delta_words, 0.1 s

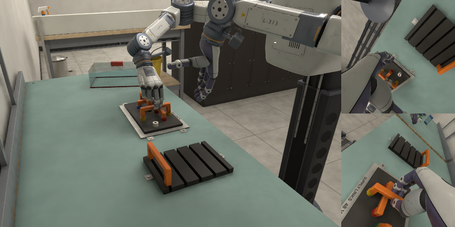R -57 404 885, 1 100 -5, 40 -5 -92, 7, tips 15 36 123, 24 58 126, 6 58 125, -10 43 56, -22 42 51. L 35 261 708, -81 59 -1, -55 -75 -36, 96, tips 15 27 114, 21 -121 114, 4 -122 116, -12 -122 112, -28 -117 92. Base. Camera 470, 0 44 90, 100 1 0

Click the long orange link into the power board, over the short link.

R down 21 away 1 tipaway 0 close 7t508549466i493471484m498473483r500500500l500500500 L left 2 down 2 near 1 tipaway 0 close 1t500500499i500500500m500500500r500500500l500500500 B500500500
